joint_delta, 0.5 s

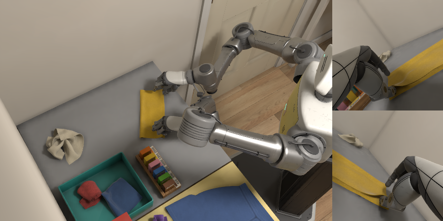R joints 46 44 -67 117 -8 -64 80, 668 -68 32, 51 14 -85, 82 22 53, 15, tips 15 29 134, 16 73 135, 7 47 80, -11 43 71. L joints 105 34 -117 121 -149 94 -41, 612 129 32, 51 14 -85, -82 -22 -53, 18, tips 15 -27 135, 17 -74 135, 7 -47 80, -11 -43 71. Torso joints 577. Base. Camera 452 919 1504, 9 -52 -85, -96 -26 6

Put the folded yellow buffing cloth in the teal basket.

R478525494565482464505505t499496500i500503500m500500500r500500500 L500478516546520560528502t500501500i500499500m500500500r500500500 B500500500
